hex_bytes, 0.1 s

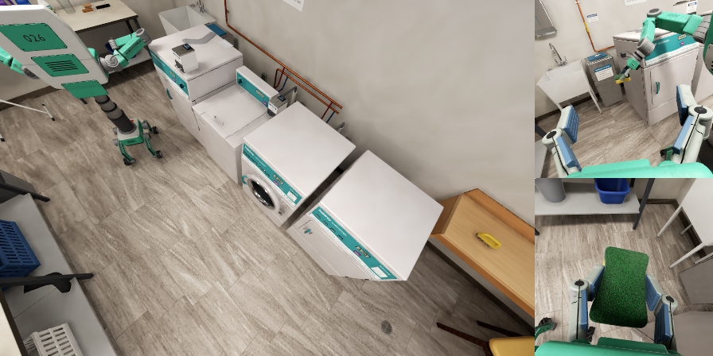R -1425 1292 2058, -30 66 68, 91 0 40, 53. L -1847 1096 1844, 92 15 38, 38 -1 -92, 116. Base. Camera 2276, 10 90 43, 99 -11 0

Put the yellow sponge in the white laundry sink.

8008008008008008008D68017FF8058008008000009587987E7
